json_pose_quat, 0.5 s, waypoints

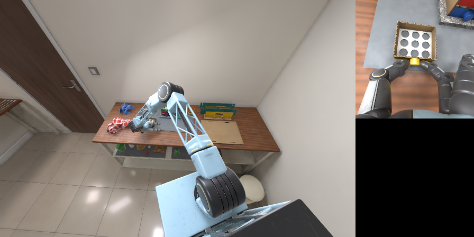R 833 221 814, 52 -33 -79, -42 -90 9, 23, tips 0 -25 176, 30 119 162, 0 22 178, -30 125 157. Camera 14 178 1780, 63 -22 -74, -32 -95 0
{"arm": {"position": [0.833, 0.221, 0.814], "rotation": [0.113, 0.926, -0.192, 0.305], "gripper": 0.023, "thumb": [0.000, -0.025, 0.176], "index": [0.030, 0.119, 0.162], "middle": [0.000, 0.022, 0.178], "ring": [-0.030, 0.125, 0.157]}}

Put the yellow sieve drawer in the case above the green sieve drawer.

{"arm": {"position": [0.832, 0.220, 0.825], "rotation": [0.113, 0.926, -0.191, 0.305], "gripper": 0.003, "thumb": [0.000, 0.005, 0.162], "index": [0.030, 0.114, 0.165], "middle": [0.000, -0.021, 0.155], "ring": [-0.030, 0.118, 0.163]}}
